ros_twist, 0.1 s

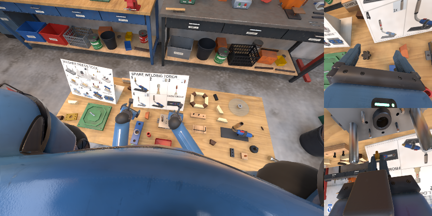R 459 -32 104, 65 -2 -76, 3 100 -1, 13. L 422 282 138, 63 13 -76, -21 -92 -33, 94. Base. Camera 91 10 916, 43 7 -90, 17 -99 0

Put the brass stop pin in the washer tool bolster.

right_twist: {linear: {x: -0.013, y: 0.068, z: -0.077}, angular: {x: 0.02, y: -0.01, z: 0.05}}
right_gripper: {position: 0.000}
left_twist: {linear: {x: 0.000, y: 0.000, z: 0.000}, angular: {x: 0.00, y: 0.00, z: 0.00}}
left_gripper: {position: 0.094}
cmd_vel: {linear: {x: 0.000, y: 0.000}, angular: {z: 0.00}}
